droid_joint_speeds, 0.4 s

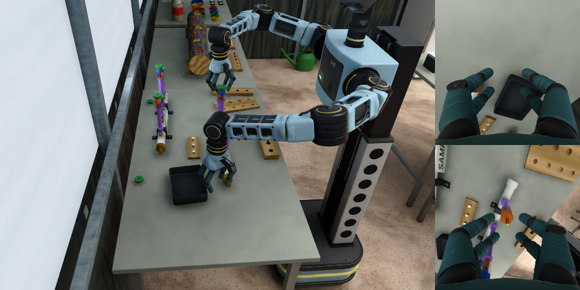R joints 103 35 -97 89 -77 92 27, 501 -142 215, -6 0 -100, -89 -45 5, 37, tips 19 -27 130, 19 26 131, -19 22 130, -19 -22 130. L joints 100 48 -113 76 -80 76 56, 555 314 117, 0 0 -100, 87 50 0, 46, tips 19 31 131, 19 -31 131, -19 -32 131, -19 31 131. Torso joints 692. Base. Camera 637 1142 904, -8 -79 -61, -100 8 2

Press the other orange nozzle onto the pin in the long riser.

[-0.01, 0.42, 0.02, -0.05, 0.01, 0.01, 0.04, 0.67, 0.000, 0.000, 0.000, 0.000, 0.000, 0.000, 0.000, 0.003, 0.002, 0.000, -0.002, 0.002, 0.00, 0.00, 0.00, 0.00, 0.00, 0.00, 0.00, 0.59, 0.000, 0.000, 0.000, 0.000, 0.000, 0.000, 0.000, 0.000, 0.000, 0.000, 0.000, 0.000, 0.000, 0.000, 0.000, 0.000]
